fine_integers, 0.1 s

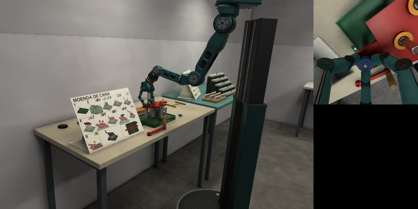R 487 -226 143, 0 1 -100, -97 26 0, 23, tips 0 -20 152, 16 9 151, -17 10 151. Base. Camera 508 1331 576, -5 -96 -27, -100 4 4
48729,-22633,14340,-19043,24872,123,2258,0,-2026,15172,1645,950,15100,-1690,976,15133,0,0,0

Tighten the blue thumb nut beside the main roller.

48785,-22571,14431,-19291,24744,-52,983,0,-2126,15172,1645,950,15200,-1690,976,15233,7,1,3
